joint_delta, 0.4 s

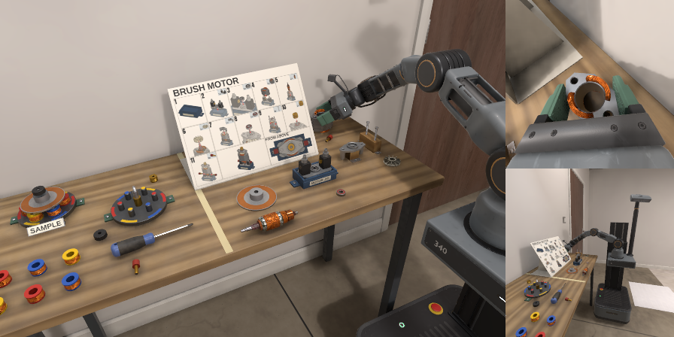R joints 98 63 61 72 56 69, 120 -668 55, 74 -42 -52, -50 -87 -1, 69. Torso joints 433. Base. Camera 777 345 634, -29 -78 -56, -92 39 -6

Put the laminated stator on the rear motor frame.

R501370679540479446490 B500500500
